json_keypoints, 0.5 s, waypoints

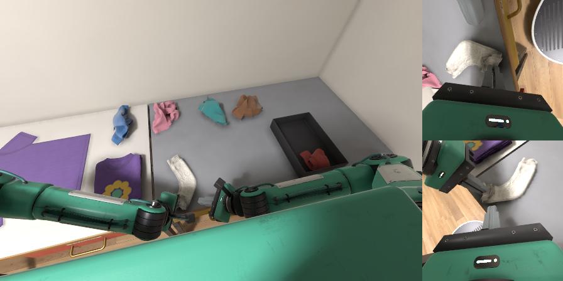R 331 -28 864, 38 67 -64, 87 -50 0, 0. L 352 68 828, 43 -23 -88, -77 42 -48, 4. Base. Head -12 54. Camera 125 -16 1511, 57 -12 -81, -21 -98 0
{"right": {"points": [284.8, -108.3, 940.5, 322.3, -23.3, 863.8, 339.6, -33.3, 863.9]}, "left": {"points": [300.6, 95.5, 933.5, 342.3, 73.0, 822.5, 361.0, 62.7, 834.3]}, "base": [0.0, 0.0, 0.000], "head": [-0.211, 0.942]}

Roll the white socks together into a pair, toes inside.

{"right": {"points": [284.9, -114.5, 943.4, 322.3, -29.7, 866.6, 339.7, -39.6, 866.6]}, "left": {"points": [341.2, 71.4, 956.7, 344.9, 70.1, 836.1, 366.2, 58.3, 839.4]}, "base": [0.1, 0.0, 0.000]}
